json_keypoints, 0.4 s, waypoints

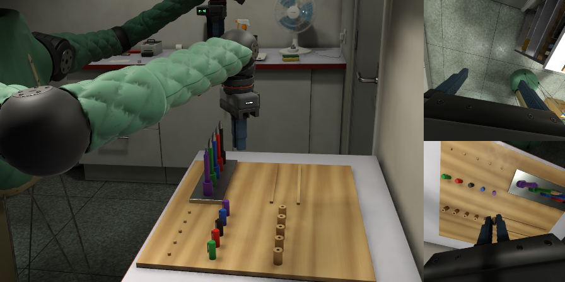R 710 -98 190, 0 -1 -100, -51 86 -1, 10. L 537 692 319, 0 0 -100, 0 -100 0, 110. Base. Camera 842 -1095 555, -18 92 -34, 98 18 -4
{"right": {"points": [710.1, -97.3, 309.7, 718.0, -110.9, 189.7, 702.7, -85.0, 189.6]}, "left": {"points": [537.6, 692.4, 439.4, 537.4, 627.3, 319.5, 537.3, 757.3, 319.4]}, "base": [0.0, 0.0, 0.000]}

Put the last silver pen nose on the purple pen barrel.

{"right": {"points": [632.4, -38.8, 325.7, 637.7, -47.4, 205.7, 626.1, -30.8, 205.7]}, "left": {"points": [537.5, 692.0, 439.6, 537.5, 627.0, 319.6, 537.4, 757.0, 319.6]}}
